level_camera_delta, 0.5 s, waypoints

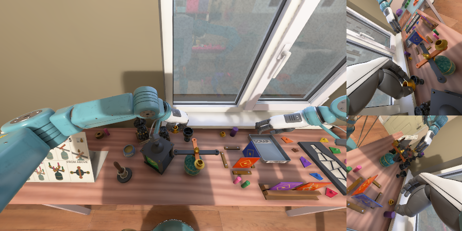R 407 399 315, 7 95 32, -98 0 21, 35, tips 15 22 124, 21 71 125, 4 72 126. L 12 385 321, -10 96 26, -94 -1 -33, 16, tips 15 -29 124, 21 -59 125, 4 -62 125. Base. Head 0 44. Camera 648, 0 69 72, 100 0 0

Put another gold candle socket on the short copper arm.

R500500499500500500501t500499500i500500500m500500500 L589527499500539499485t501485496i499509497m500504499 B500500500
